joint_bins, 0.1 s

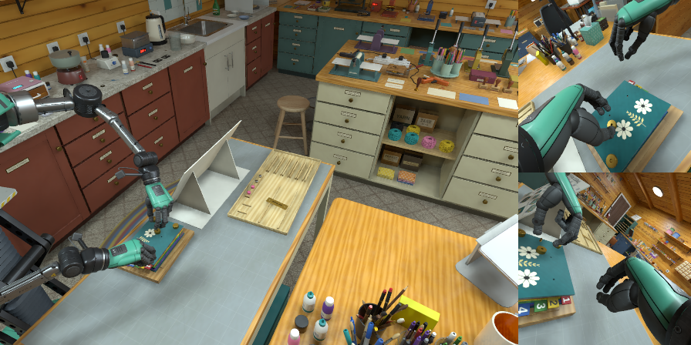R joints 34 24 -48 91 38 -35 0, 551 10 132, 32 27 -91, 66 62 42, 3, tips 15 38 124, 23 56 126, 6 56 126, -10 40 66, -21 39 60. L joints 76 58 -99 90 106 -33 -12, 502 180 118, -15 -22 -96, -82 58 0, 29, tips 15 -25 125, 24 -68 126, 6 -69 125, -10 -41 61, -21 -39 57. Torso joints 351. Base. Camera 988 -568 977, -12 78 -61, 99 17 1

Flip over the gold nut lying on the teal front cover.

128 128 128 128 128 128 128 9 128 128 128 128 128 128 128 128 128 128 128 128 128 128 128 127 128 129 127 131 127 125 75 128 128 128 128 128 128 128 128 128 128 128 129 128 128 128 128 128 128 128
